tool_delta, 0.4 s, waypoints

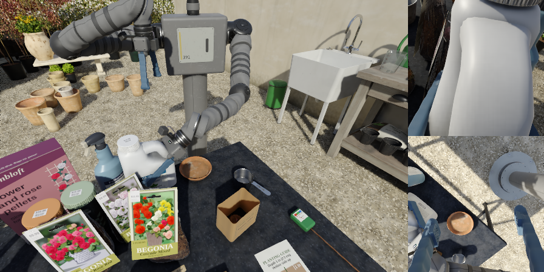R -212 288 776, 0 100 0, 14 0 99, 124. L -213 512 486, -75 52 -40, -47 0 88, 89. Camera 658, 0 59 81, 100 0 0

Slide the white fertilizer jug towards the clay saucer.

R390386510500501529500 L441490399500501500491
